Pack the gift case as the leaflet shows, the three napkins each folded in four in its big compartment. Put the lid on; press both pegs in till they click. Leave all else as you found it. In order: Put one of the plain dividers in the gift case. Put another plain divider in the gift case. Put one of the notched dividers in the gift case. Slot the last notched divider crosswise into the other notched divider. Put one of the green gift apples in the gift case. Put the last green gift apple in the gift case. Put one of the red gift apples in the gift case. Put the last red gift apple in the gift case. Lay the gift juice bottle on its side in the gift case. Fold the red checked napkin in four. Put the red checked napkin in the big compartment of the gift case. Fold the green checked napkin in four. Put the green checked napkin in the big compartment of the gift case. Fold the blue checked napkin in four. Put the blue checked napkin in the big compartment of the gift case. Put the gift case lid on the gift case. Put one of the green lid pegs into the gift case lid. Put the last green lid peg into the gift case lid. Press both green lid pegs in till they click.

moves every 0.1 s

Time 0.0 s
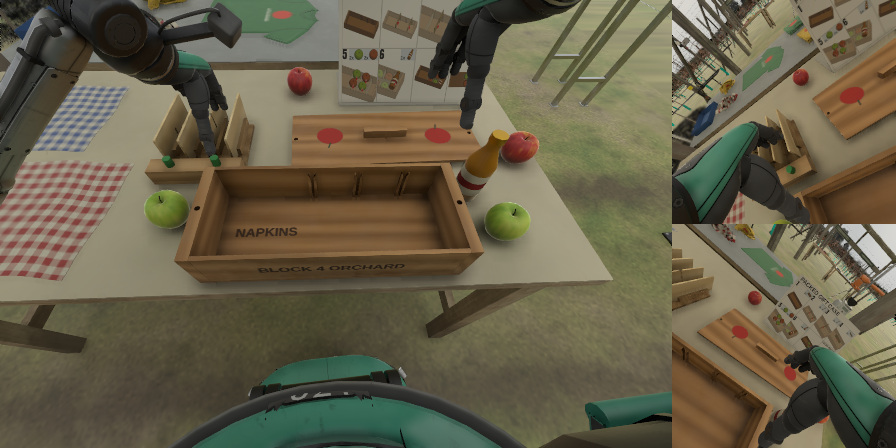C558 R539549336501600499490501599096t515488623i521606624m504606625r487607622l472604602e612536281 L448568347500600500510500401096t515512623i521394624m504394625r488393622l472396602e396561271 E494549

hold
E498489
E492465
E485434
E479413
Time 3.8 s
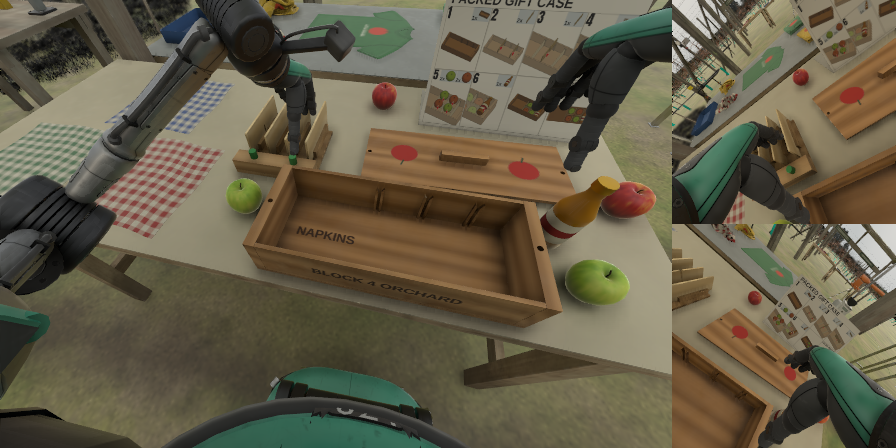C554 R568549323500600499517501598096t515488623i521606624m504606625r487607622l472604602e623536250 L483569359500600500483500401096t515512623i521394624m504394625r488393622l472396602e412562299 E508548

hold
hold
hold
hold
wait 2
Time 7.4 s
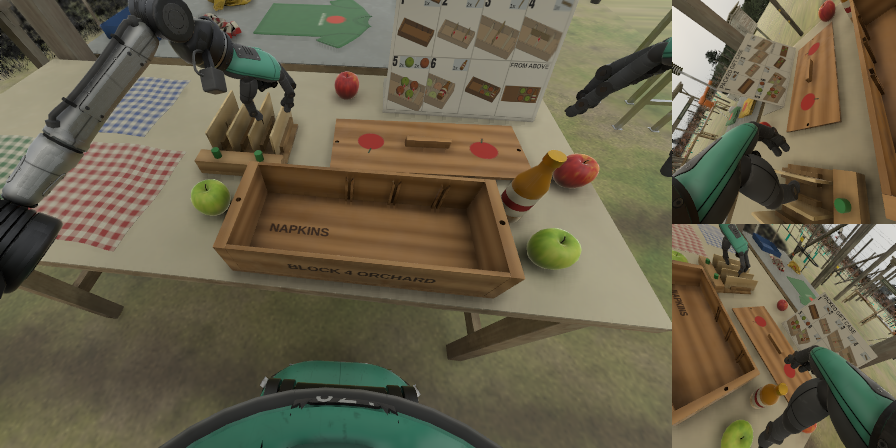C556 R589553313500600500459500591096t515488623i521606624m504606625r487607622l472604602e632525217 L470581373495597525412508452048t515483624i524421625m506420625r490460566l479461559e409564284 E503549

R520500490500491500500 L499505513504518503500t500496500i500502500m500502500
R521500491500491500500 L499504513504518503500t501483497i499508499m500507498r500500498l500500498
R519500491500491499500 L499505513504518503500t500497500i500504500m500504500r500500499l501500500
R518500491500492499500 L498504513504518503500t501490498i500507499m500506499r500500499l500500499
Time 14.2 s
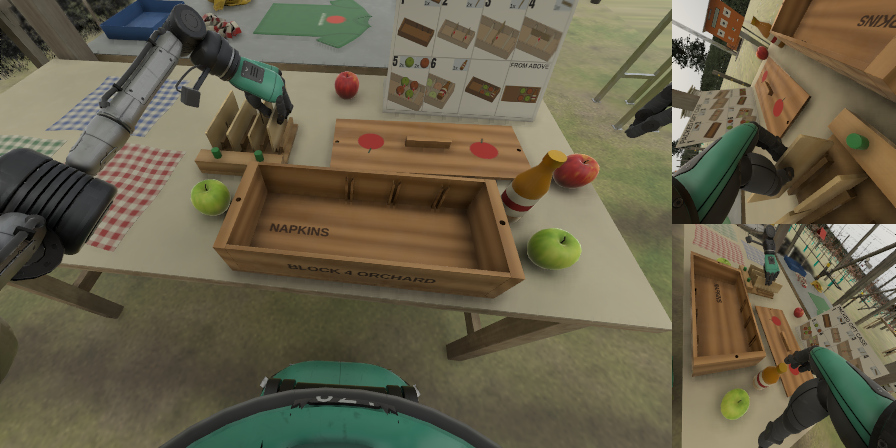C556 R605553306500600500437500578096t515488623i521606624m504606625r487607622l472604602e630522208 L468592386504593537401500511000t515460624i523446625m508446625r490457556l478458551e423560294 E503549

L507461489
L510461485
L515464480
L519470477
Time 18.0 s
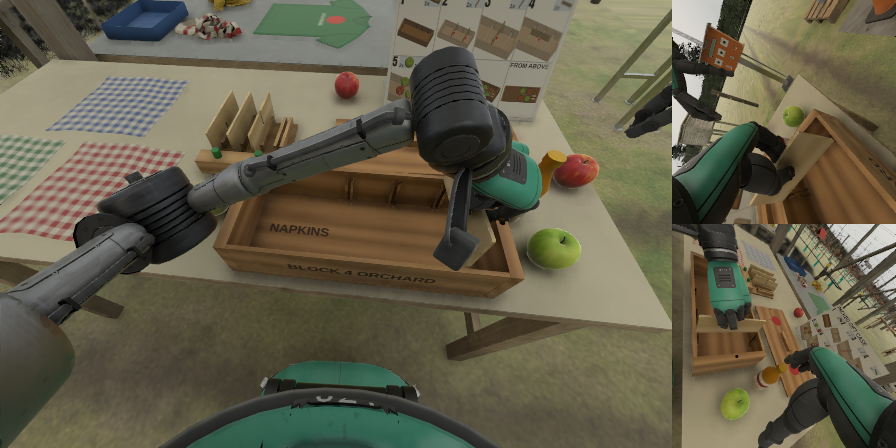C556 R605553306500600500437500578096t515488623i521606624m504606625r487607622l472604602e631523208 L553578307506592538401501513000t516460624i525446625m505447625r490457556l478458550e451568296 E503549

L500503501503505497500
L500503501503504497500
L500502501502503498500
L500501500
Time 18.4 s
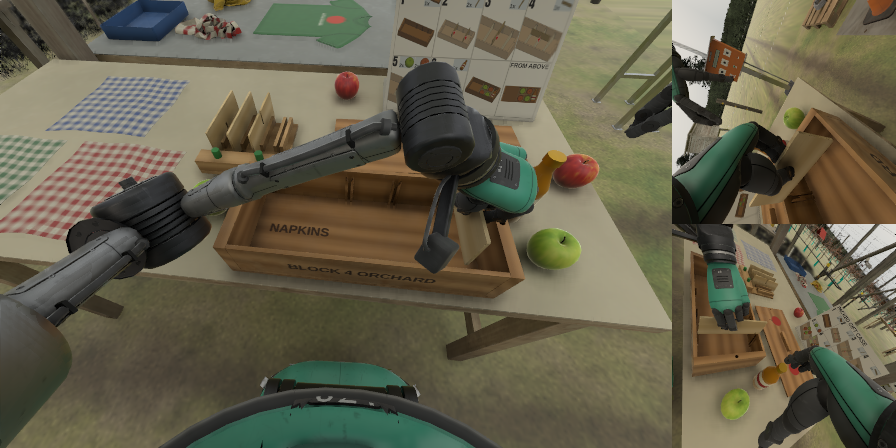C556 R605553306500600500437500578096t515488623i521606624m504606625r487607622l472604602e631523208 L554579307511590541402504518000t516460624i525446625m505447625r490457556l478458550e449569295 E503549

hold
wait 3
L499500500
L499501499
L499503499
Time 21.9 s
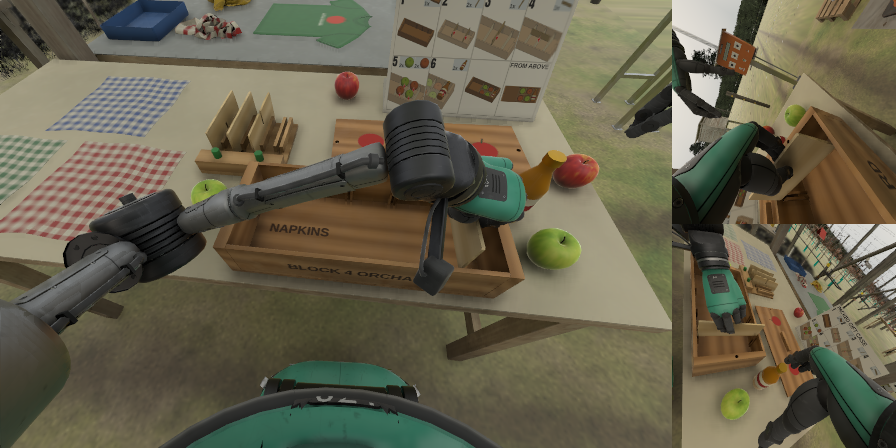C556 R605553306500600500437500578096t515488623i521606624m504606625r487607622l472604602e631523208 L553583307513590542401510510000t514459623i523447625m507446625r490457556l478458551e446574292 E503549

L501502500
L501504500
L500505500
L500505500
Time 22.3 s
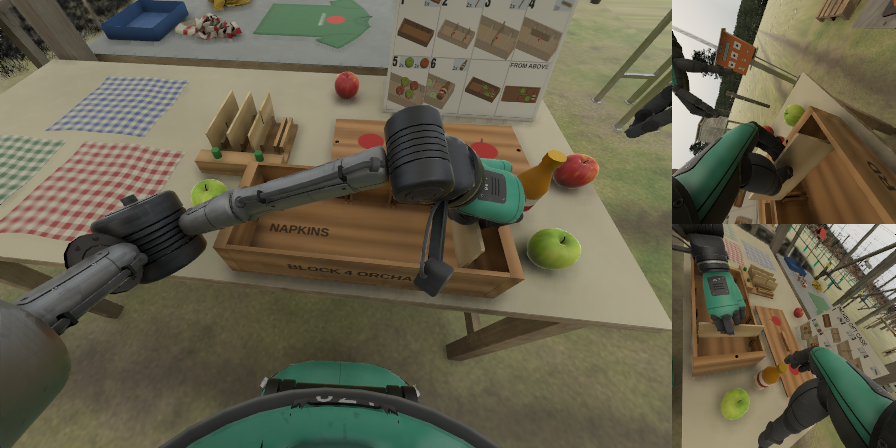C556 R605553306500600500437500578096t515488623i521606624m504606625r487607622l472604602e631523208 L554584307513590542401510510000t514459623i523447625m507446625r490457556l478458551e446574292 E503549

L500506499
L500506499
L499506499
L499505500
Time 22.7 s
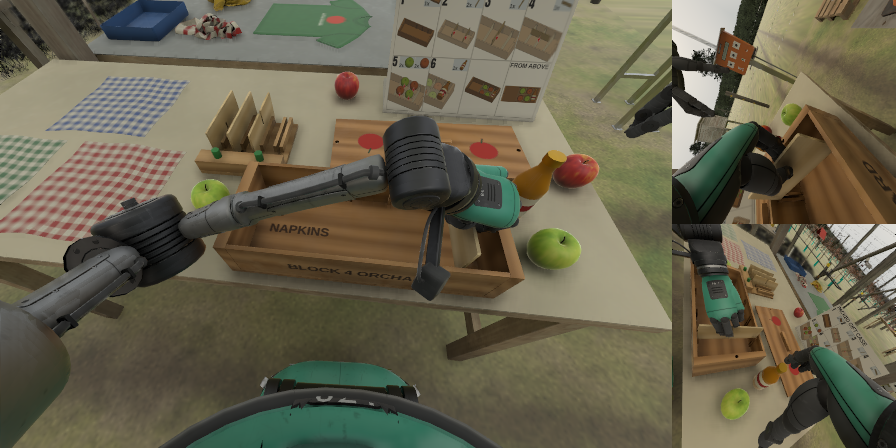C556 R605553306500600500437500578096t515488623i521606624m504606625r487607622l472604602e631523208 L553587307513590542401510510000t514459623i523447625m507446625r490457556l478458551e445575291 E503549

L499505500t510452464m497527481l500500499
L499505500
L499506500
L499506500
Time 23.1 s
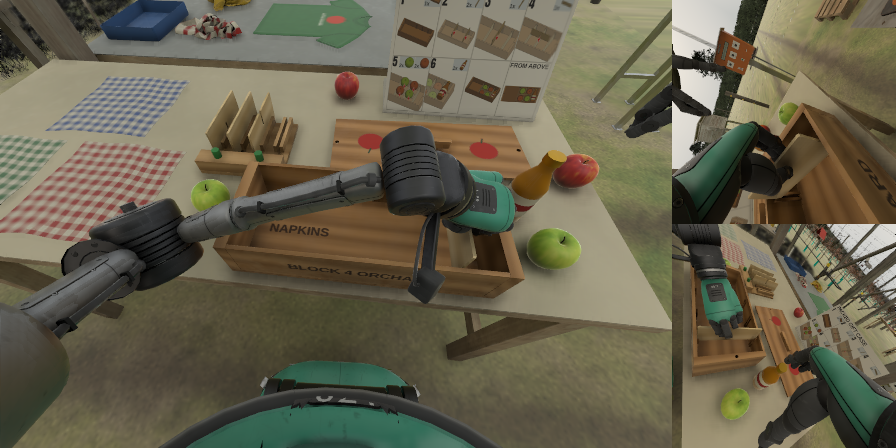C556 R605553306500600500437500578096t515488623i521606624m504606625r487607622l472604602e631523208 L553589307513590542401510510000t515459623i523447625m506446625r490457556l478458550e445576290 E503549

L499506500
L499506500
L499506500
L499506500
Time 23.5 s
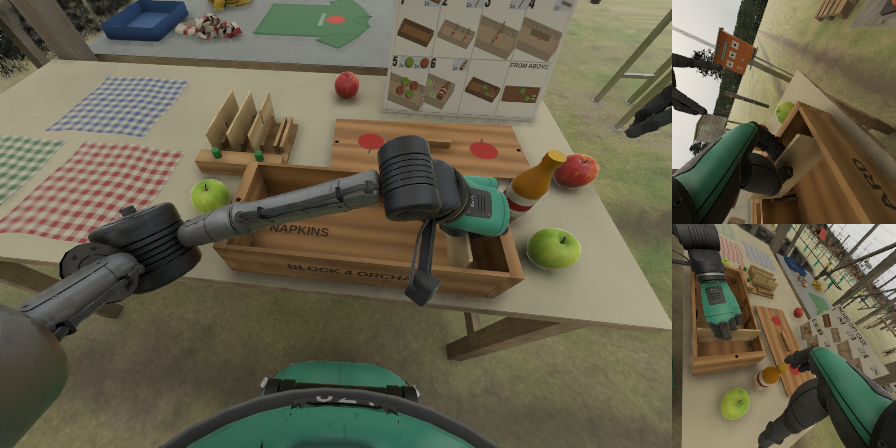C556 R605553306500600500437500578096t515488623i521606624m504606625r487607622l472604602e631523208 L553591307513590542401510510000t515459623i523447625m506446625r490457556l478458550e444577290 E503549

L500506500i493530481m497528480
L500506500
L500506500
L499505500
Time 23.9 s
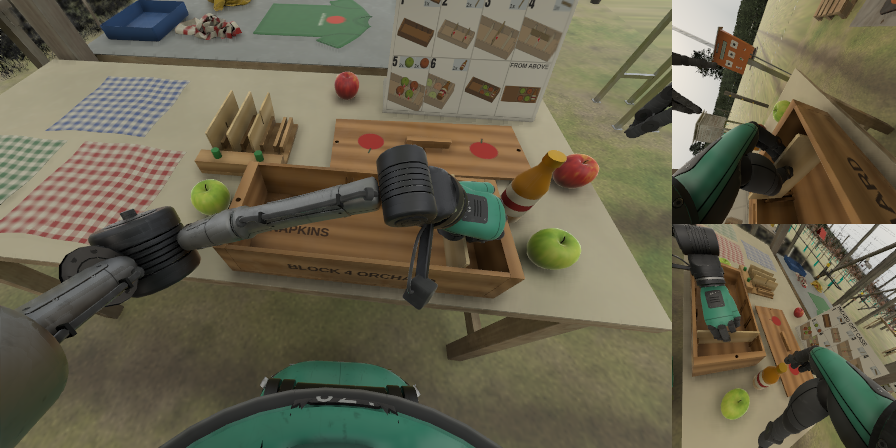C556 R605553306500600500437500578096t515488623i521606624m504606625r487607622l472604602e631523208 L553594307513590542401510510000t515459623i523447625m506446625r490457556l478458550e443578289 E503549

L499505500
L499506499
L500507499
L500506500
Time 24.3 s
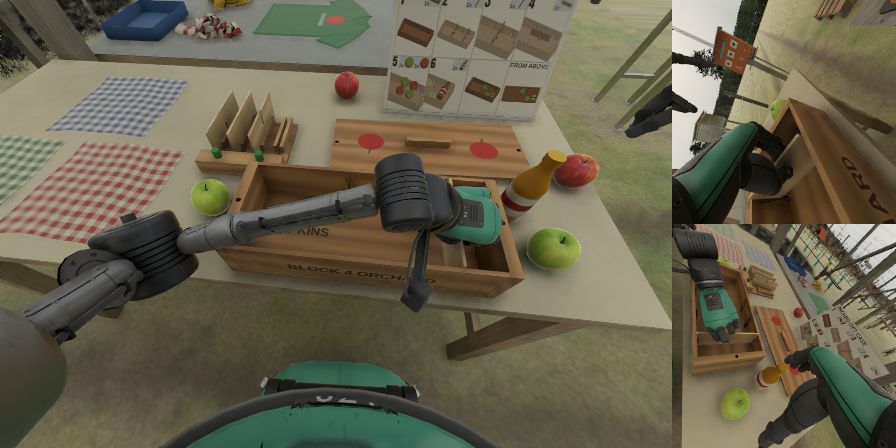C556 R605553306500600500437500578096t515488623i521606624m504606625r487607622l472604602e631523208 L553596307513590542401510510000t515459623i523447625m506446625r490457556l478458550e443579288 E503549

L500505500
L499505500
L499506500
L499506500
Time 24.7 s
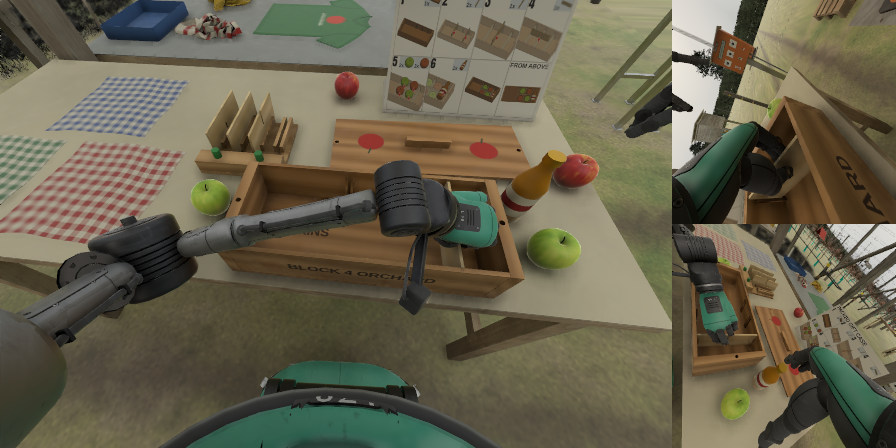C556 R605553306500600500437500578096t515488623i521606624m504606625r487607622l472604602e631523208 L553599307513590542401510510000t515459623i523447625m506446625r490457556l478458550e442580287 E503549

L500506500
L500506500
L500506500
L499505500
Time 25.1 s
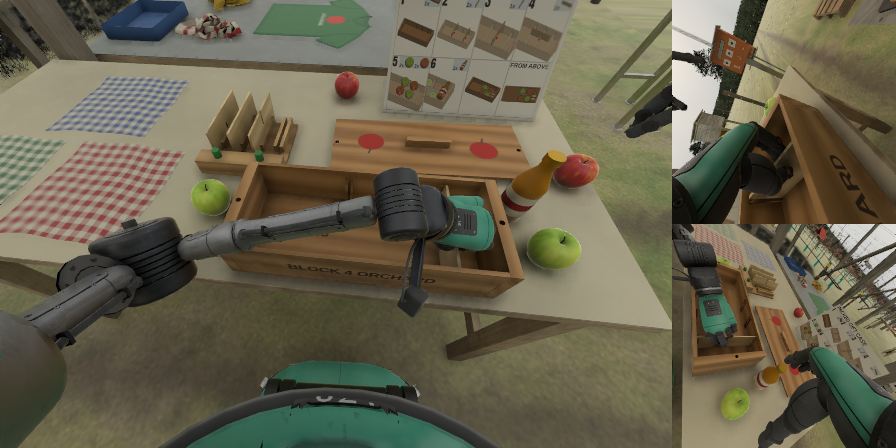C556 R605553306500600500437500578096t515488623i521606624m504606625r487607622l472604602e631523208 L553601307513590542401510510000t515459623i523447625m506446625r490457556l478458550e442581287 E503549

L499503500
hold
hold
L500500500500500500500
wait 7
Lt507463478i495522488m498521486
L500501500t502488496i498507498m499507497
L500502500499500501500t500501500i500499500m500499500
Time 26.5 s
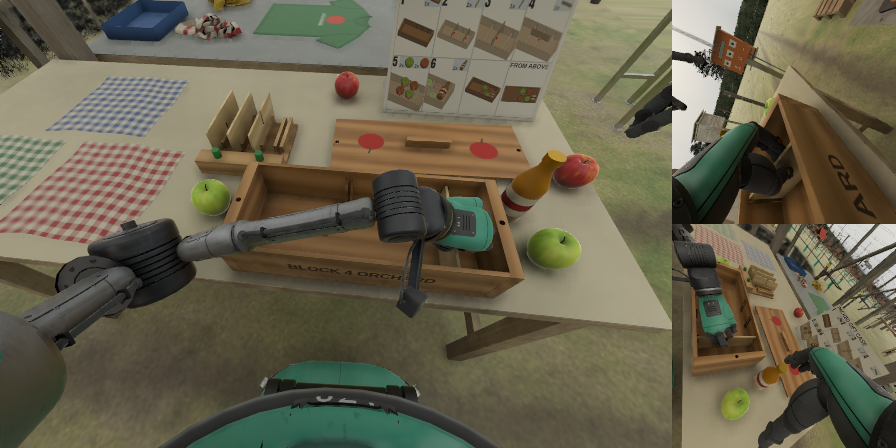C556 R605553306500600500437500578096t515488623i521606624m504606625r487607622l472604602e631523208 L553601307514590542401510510000t515460623i523447625m506446625r490457556l478458550e442581287 E503549

Lt500501500i500499500
Lt500501499i500498499m500499499
L500501500m500499500
Lt501502500i500497500m500497500
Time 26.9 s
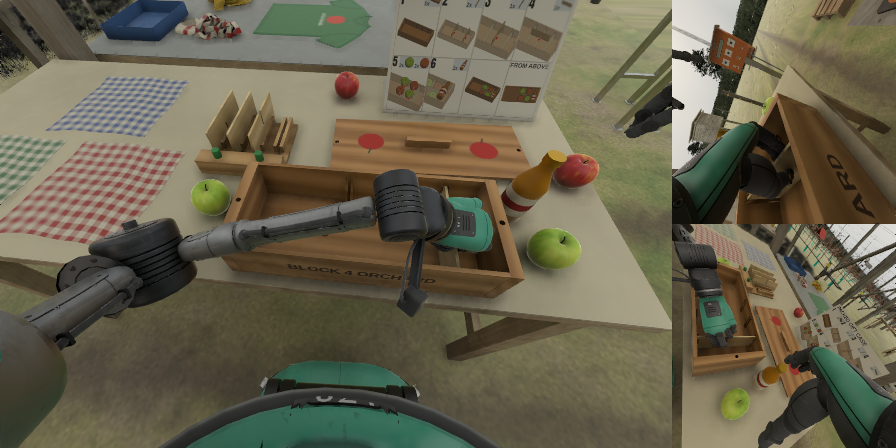C556 R605553306500600500437500578096t515488623i521606624m504606625r487607622l472604602e631523208 L553602307513590541401510510004t514463623i523444625m506444625r490457556l478458550e442581287 E503549

Lt501502500
Lt501504500i500496500m500495500r500501502l500501501
L500499500t500503501m500497500r500502504l500501503
Lt500504501i500495500m500496500l501502506
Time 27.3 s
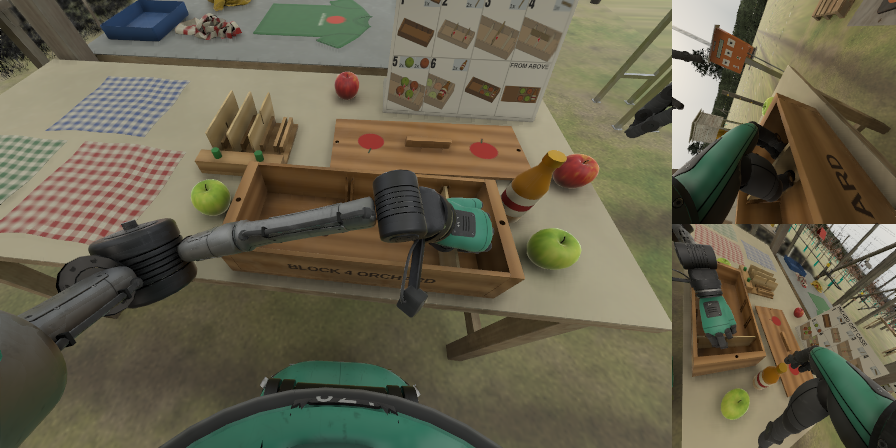C556 R605553306500600500437500578096t515488623i521606624m504606625r487607622l472604602e631523208 L553602307513590541401510510011t515466623i523440625m506439625r490458558l478459552e442581287 E503549

L500498500t500504501m500497500r500501506l501501504
Ll501502503
Ll501501503
Lt500502500i501498500m500499500r500500502
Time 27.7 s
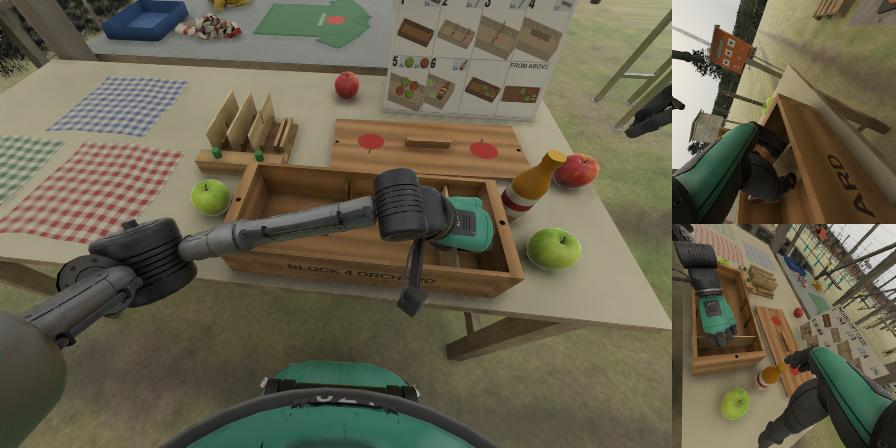C556 R605553306500600500437500578096t515488623i521606624m504606625r487607622l472604602e631523208 L553602307513590541401510510019t515470624i523436625m506436625r490459564l479461558e442581287 E503549

Lr500500502
Lt500501500l500500501
Lr500501502l500500501
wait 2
L499496500
L499491500
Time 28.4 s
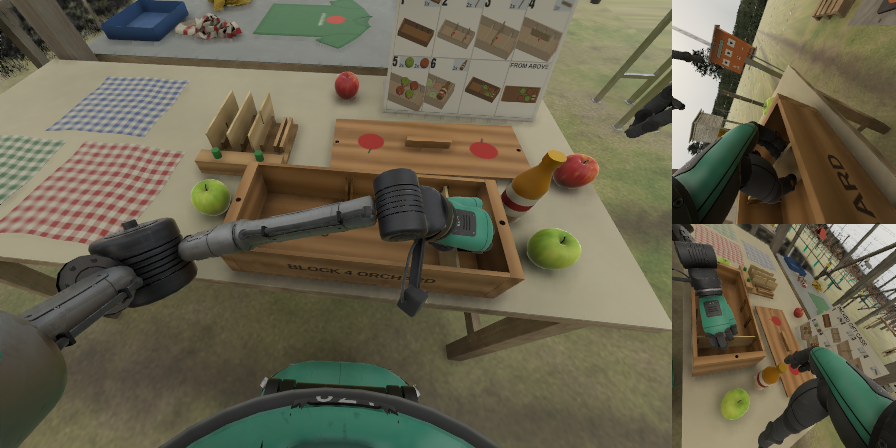C556 R605553306500600500437500578096t515488623i521606624m504606625r487607622l472604602e631523208 L553601307513590541401510510021t515471624i524435625m506435625r490460566l479461559e442581287 E503549

L500483500
L500477500
L497471502
L492469505
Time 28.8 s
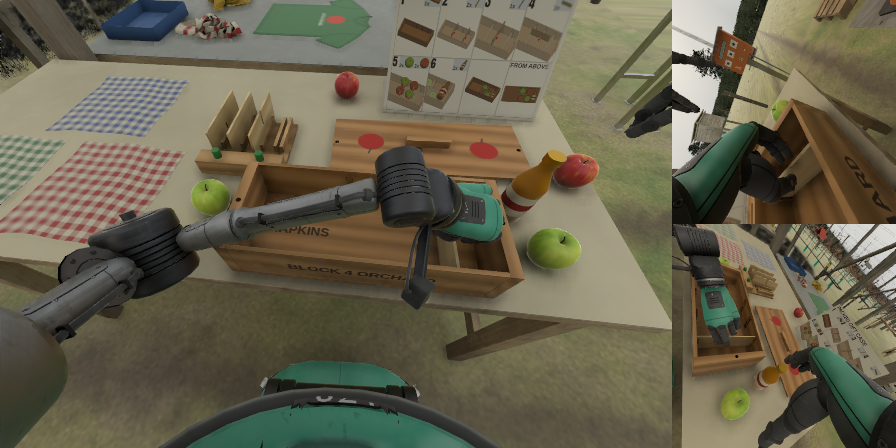C556 R605553306500600500437500578096t515488623i521606624m504606625r487607622l472604602e631523208 L553593307513590541401510510021t515471624i524435625m506435625r490460566l479461559e443578289 E503549

L485470510
L477475516
L469481521
L464486525
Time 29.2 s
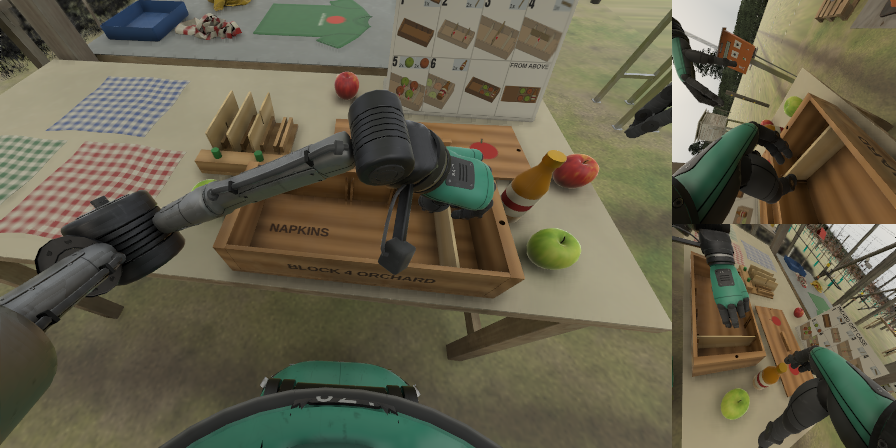C556 R605553306500600500437500578096t515488623i521606624m504606625r487607622l472604602e631523208 L544583313513590541401510510021t515471624i524435625m506435625r490460566l479461559e437573291 E503549

L462492527500500501500
L461496528
L461499529499500502500
L461500530
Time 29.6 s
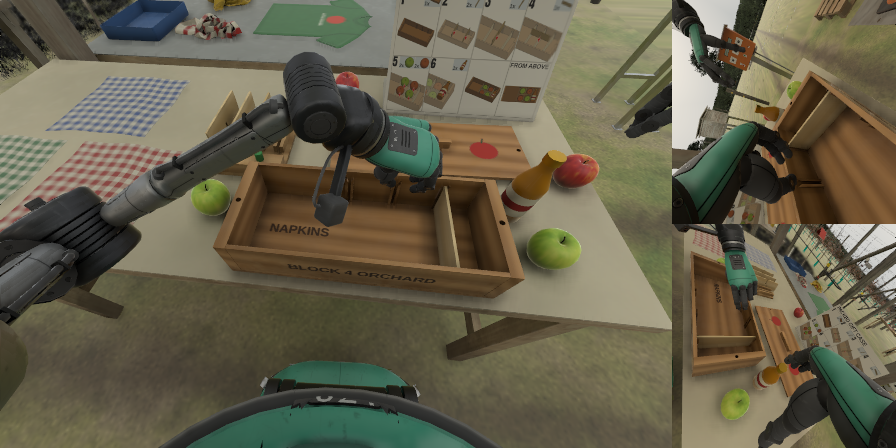C556 R605553306500600500437500578096t515488623i521606624m504606625r487607622l472604602e631523208 L529580324512590541401509510021t515471624i524435625m506435625r490460566l479461559e424570289 E503549

L461500529499500502500
L461501529
L461501529500500502500
L461501529
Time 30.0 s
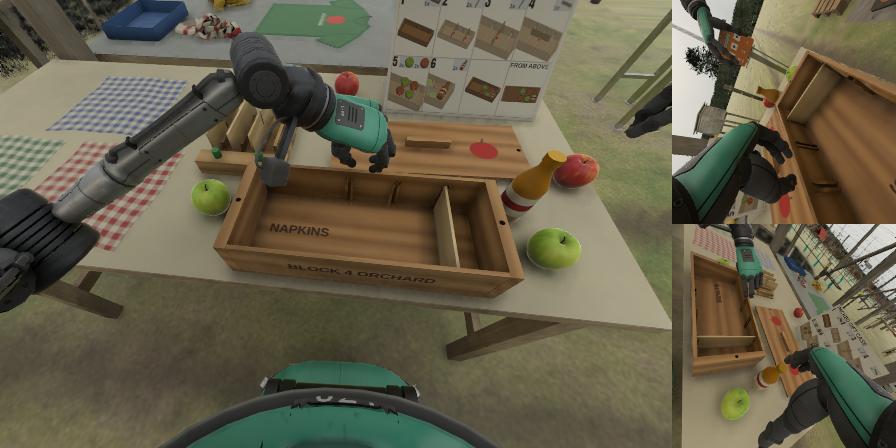C556 R605553306500600500437500578096t515488623i521606624m504606625r487607622l472604602e631523208 L513581335511591540401507510021t515471624i524435625m506435625r490460566l479461559e415567286 E503549

L461500529499500502500
L461501529
L461501529
L461501529500500502500
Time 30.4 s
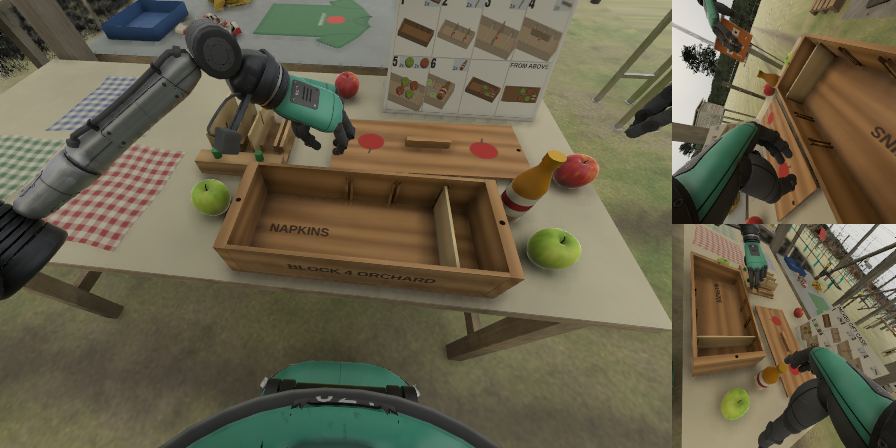C556 R605553306500600500437500578096t515488623i521606624m504606625r487607622l472604602e631523208 L497581347509591539401506511021t515471624i524435625m506435625r490460566l479461559e408565283 E503549

L461500529
L461500529500500502500
L460501529
L461500529499500502500
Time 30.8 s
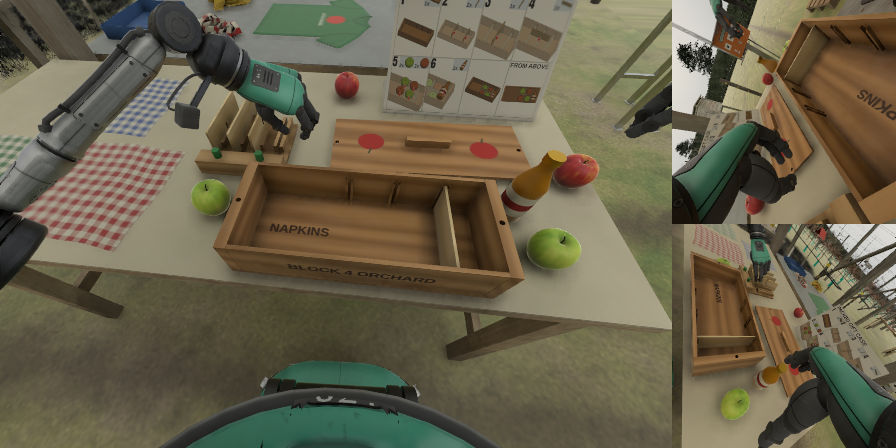C556 R605553306500600500437500578096t515488623i521606624m504606625r487607622l472604602e631523208 L481581358508592539401504511021t515471624i524435625m506435625r490460566l479461559e406563282 E503549

L461500529
L461500530
L461501529500499502500
L461500529
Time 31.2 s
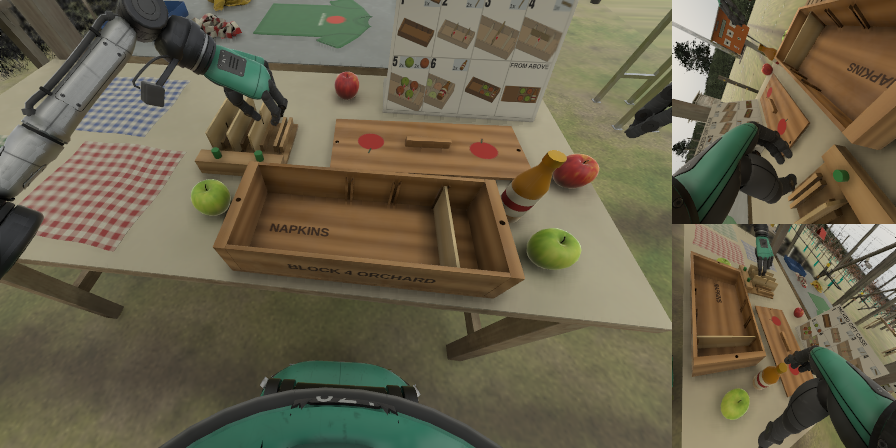C556 R605553306500600500437500578096t515488623i521606624m504606625r487607622l472604602e631523208 L465581370506592538401502511021t515471624i524435625m506435625r490460566l479461559e407560284 E503549

L462501529500500502500
L464503528
L468506527
L472509525500500501500
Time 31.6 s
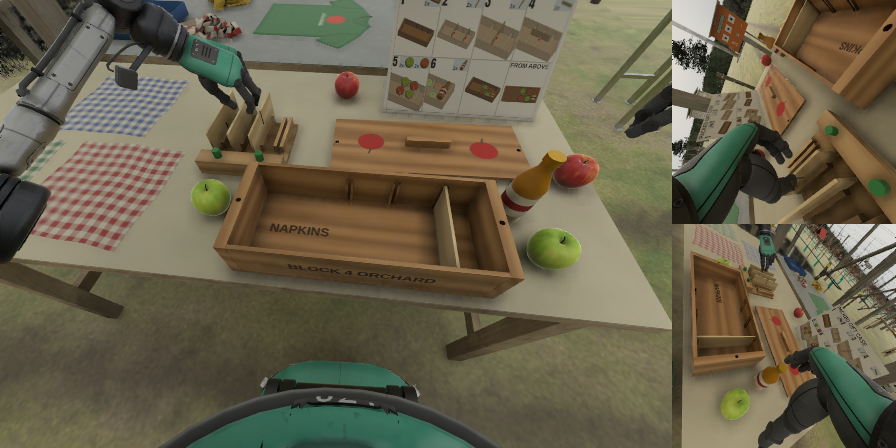C556 R605553306500600500437500578096t515488623i521606624m504606625r487607622l472604602e631523208 L451583381505592538401501511021t515471624i524435625m506435625r490460566l479461559e411556289 E503549

L478512522
L483515517
L489517511500499501500
L494517506
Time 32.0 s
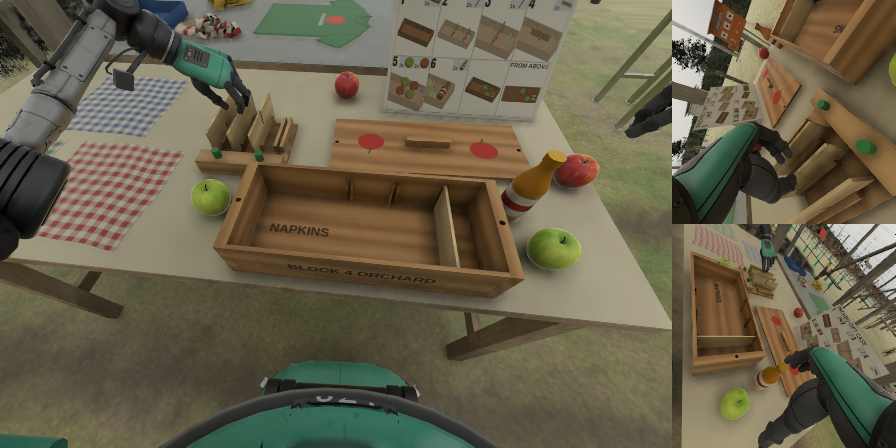C556 R605553306500600500437500578096t515488623i521606624m504606625r487607622l472604602e631523208 L443588388505593537401501511021t515471624i524435625m506435625r490460566l479461559e417552294 E503549

L498516502
L499516500
L500515500
L500515500
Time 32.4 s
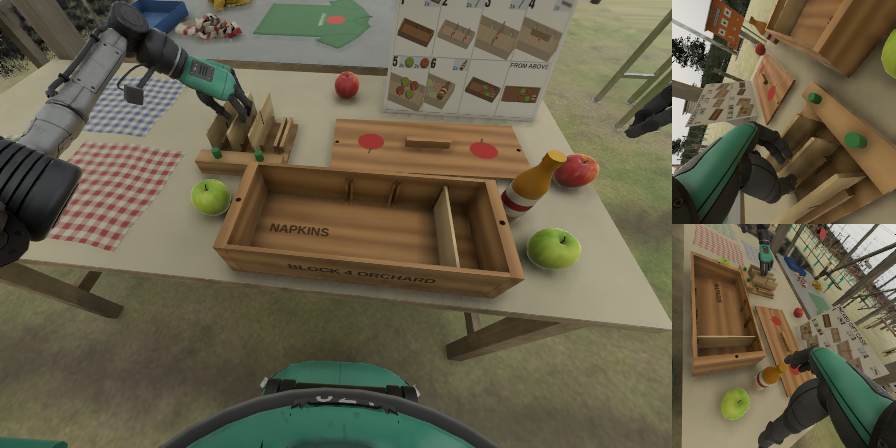C556 R605553306500600500437500578096t515488623i521606624m504606625r487607622l472604602e631523208 L443595388504593537401500511021t515471624i524435625m506435625r490460566l479461559e419554294 E503549

L500513500
L500511500
L500507500
L500505500
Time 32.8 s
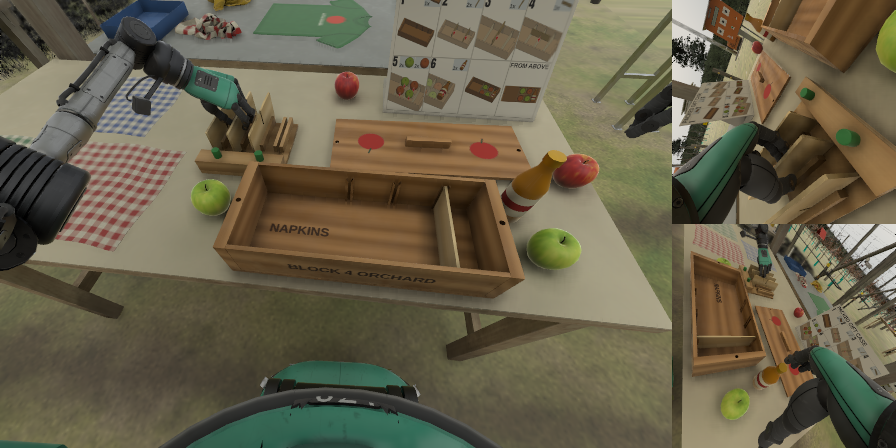C556 R605553306500600500437500578096t515488623i521606624m504606625r487607622l472604602e631523208 L443600389504593537401500511021t515471624i524435625m506435625r490460566l479461559e420555294 E503549

hold
hold
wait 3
Lt500495500i500504500m500505500
hold
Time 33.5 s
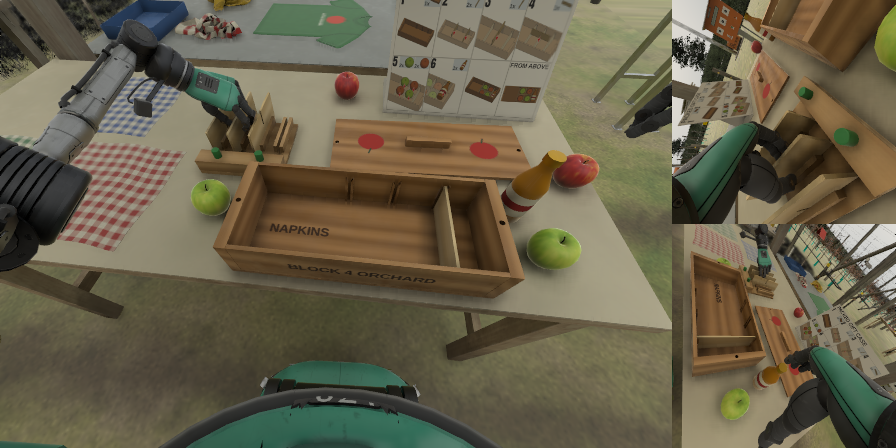C556 R605553306500600500437500578096t515488623i521606624m504606625r487607622l472604602e631523208 L443600389504593538401500510019t515470624i524436625m506437625r490460566l479461559e420556294 E503549

Lt500495500i499504500m500505500
Lt500496500i499504500m500505500
Lt500496500i500504500m500505500
Lt500496500i500504500m500506500
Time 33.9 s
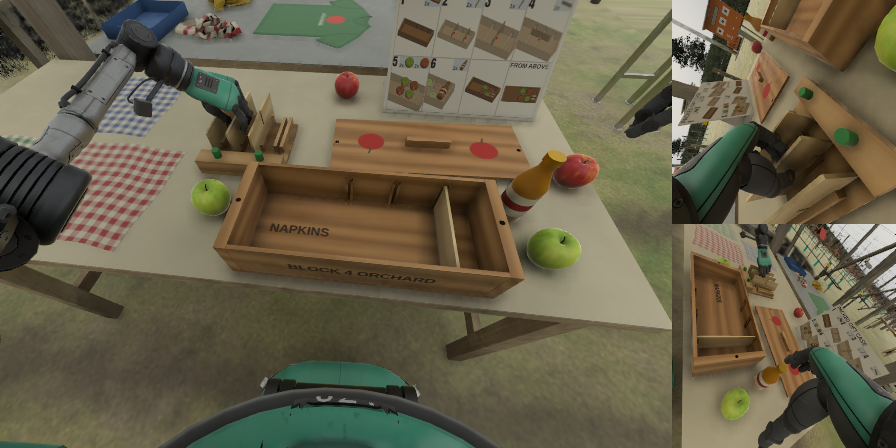C556 R605553306500600500437500578096t515488623i521606624m504606625r487607622l472604602e631523208 L443600389504593538401500510007t515464624i524441625m506443626r490460566l479461559e420556294 E503549

Lt500496500i500504500m500506500
Lt500499500i500504500m500501499
Lt500500499i500505500
Lt500500499i500505500
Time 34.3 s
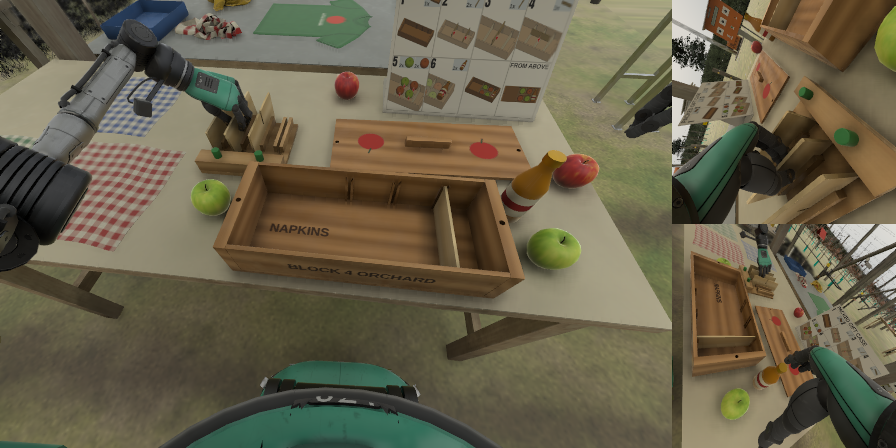C556 R605553306500600500437500578096t515488623i521606624m504606625r487607622l472604602e631523208 L443600389504593538401500510003t515464625i524445626m506446625r490460566l479461559e420556294 E503549

Lt503476491i498509496m499512495r500499498l500499499
Lt506456476i495519489m498522488r500500497l501500498
Lt510446459i493527482m497528481r500500497l501500497
Lt510449460m497528480r500500497l501500497
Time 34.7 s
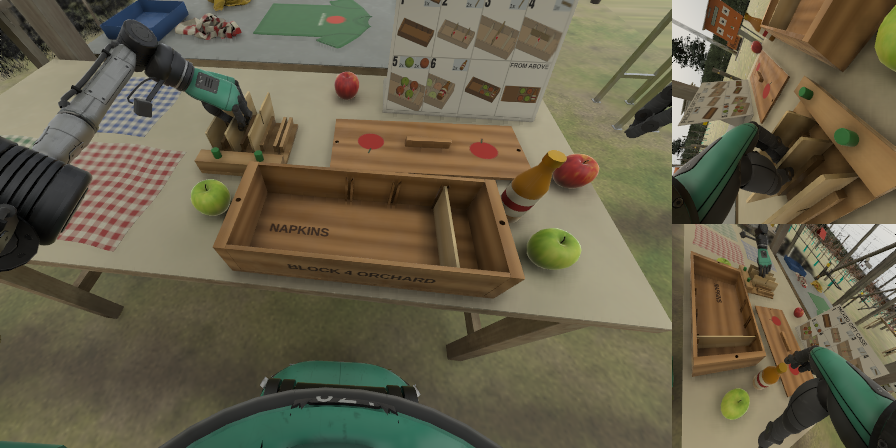C556 R605553306500600500437500578096t515488623i521606624m504606625r487607622l472604602e631523208 L443600389504593538401500511000t515460624i523447625m506447625r490460564l479461557e420556294 E503549

Lt510449461r500500497
Lr500500497l500500498
Lr500500497l500500498
hold
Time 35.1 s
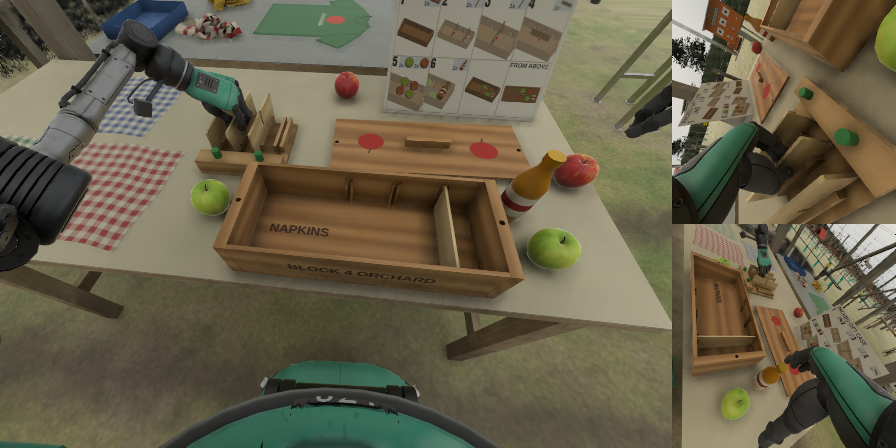C556 R605553306500600500437500578096t515488623i521606624m504606625r487607622l472604602e631523208 L443600389504593538401500511000t515460624i523447625m506447625r491460560l479461554e420556294 E503549

Lr500499497l500499498
hold
hold
L500497500m497529479r499499499l500499499
L500494500
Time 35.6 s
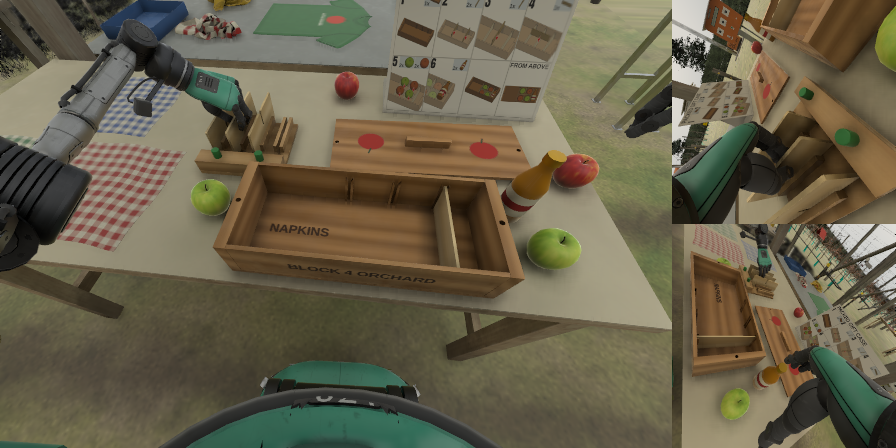C556 R605553306500600500437500578096t515488623i521606624m504606625r487607622l472604602e631523208 L443600389504593538401500511000t515460624i523447625m506447625r490459557l479459552e420555294 E503549

L499488500
L499482499t510450462i494527484r500499499l500499499
L500474499e493490500
L500468498e491488499
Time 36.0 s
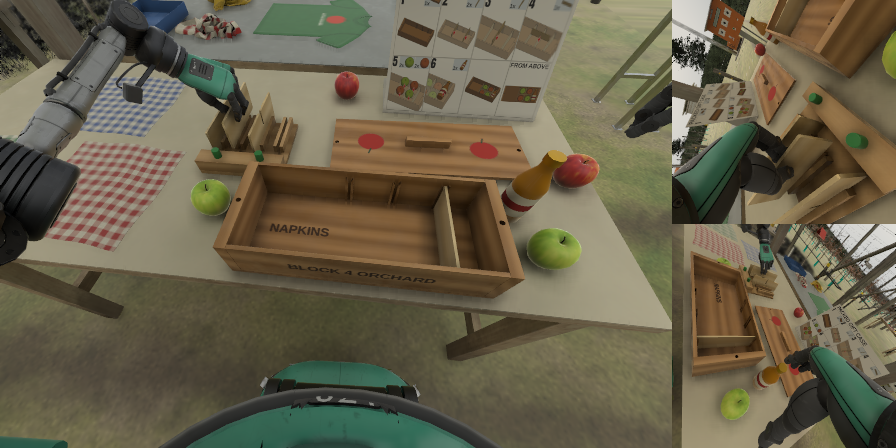C556 R605553306500600500437500578096t515488623i521606624m504606625r487607622l472604602e631523208 L443592388504593538401500511000t515460624i523446625m506447625r490458556l478458551e418553294 E503549

L501462494
L504462489
L507464481
L512471474
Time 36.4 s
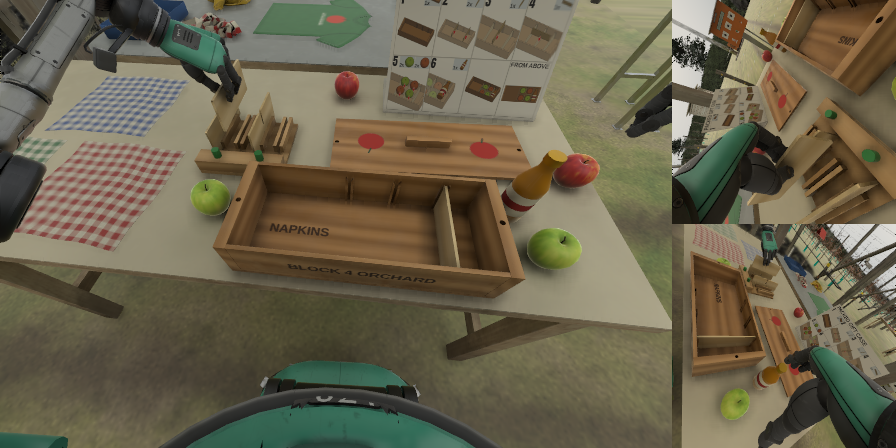C556 R605553306500600500437500578096t515488623i521606624m504606625r487607622l472604602e631523208 L445577383504593538401500510000t515460624i523446625m506447625r490458556l478458551e413551292 E503549

L517480467
L523488463
L527494462
L531497463
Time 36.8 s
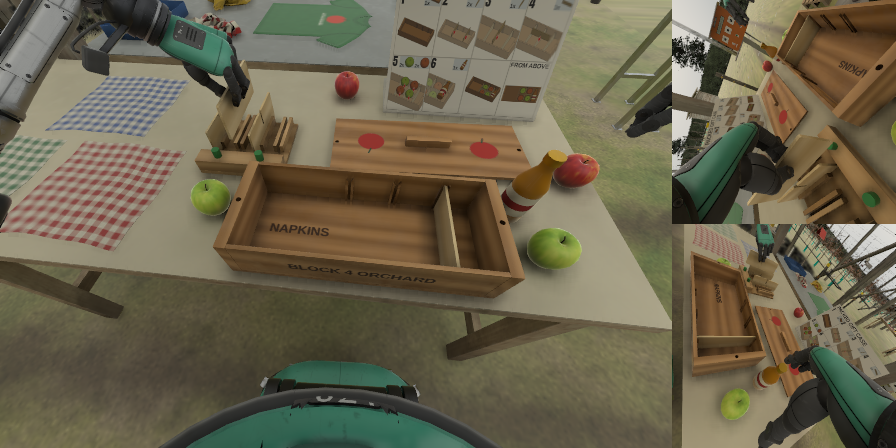C556 R605553306500600500437500578096t515488623i521606624m504606625r487607622l472604602e631523208 L454573369503592538401499510000t515460624i523446625m506447625r490458556l478458551e404555284 E503549

L532499463e486505485
L533500463
L533501464
L533500464
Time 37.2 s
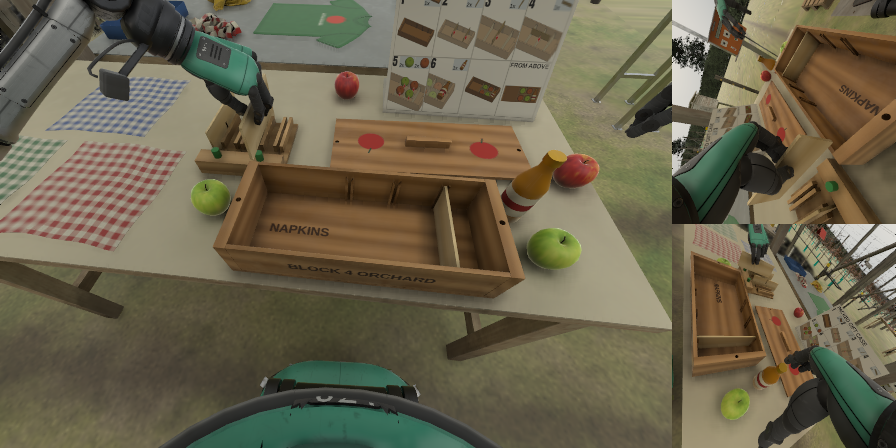C556 R605553306500600500437500578096t515488623i521606624m504606625r487607622l472604602e631523208 L467573354503592538401499510000t515460624i523446625m506447625r490458556l478458551e399557278 E503549

L533500464
L533500464
L533500464t509450463m497529478r500499500
L533499464
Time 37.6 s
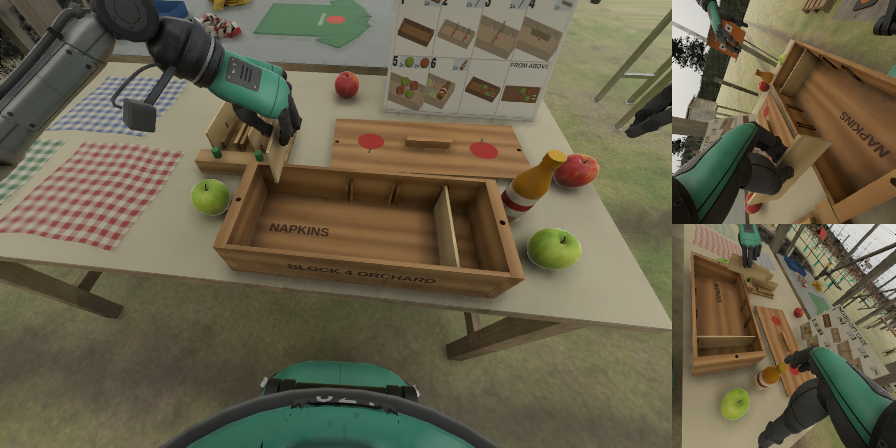C556 R605553306500600500437500578096t515488623i521606624m504606625r487607622l472604602e631523208 L481573340503592538401499510000t515460624i523446625m506447625r490457556l478458551e398559276 E503549

L533499464
L533500464
L533500464
L533499464
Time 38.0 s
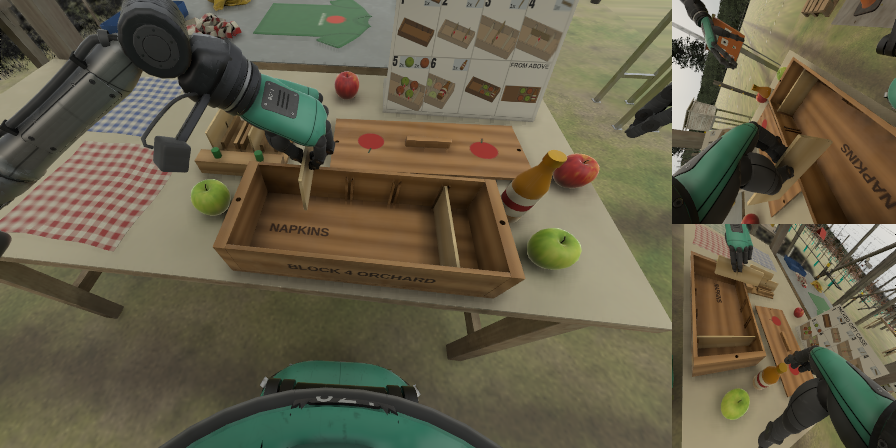C556 R605553306500600500437500578096t515488623i521606624m504606625r487607622l472604602e631523208 L494573326503593538401500510000t515460624i523446625m506447625r490457556l478458551e400560278 E503549

L531500465
L529501467499501500500
L524503473
L518505480
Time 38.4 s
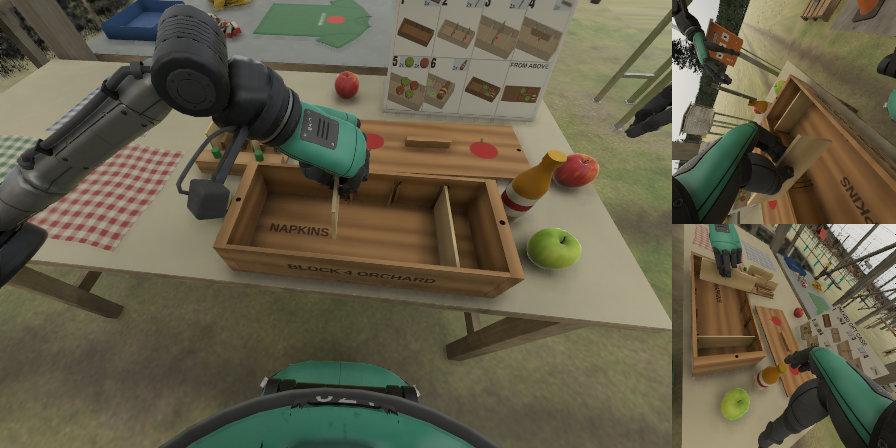C556 R605553306500600500437500578096t515488623i521606624m504606625r487607622l472604602e631523208 L505574314503593537401499511000t515460624i523446625m506447625r490457556l478458551e406563282 E503549

L511508488
L505509494
L501507498
L500505500
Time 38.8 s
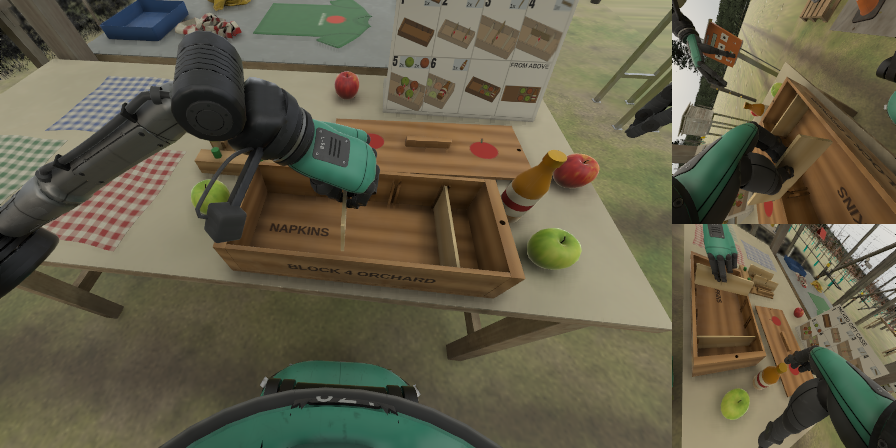C556 R605553306500600500437500578096t515488623i521606624m504606625r487607622l472604602e631523208 L507577312504593537401500511000t515460624i523446625m506447625r490457556l478458551e407565282 E503549

Lt508451463m497530477
hold
hold
L500500500501500500500
L500501500501501500500
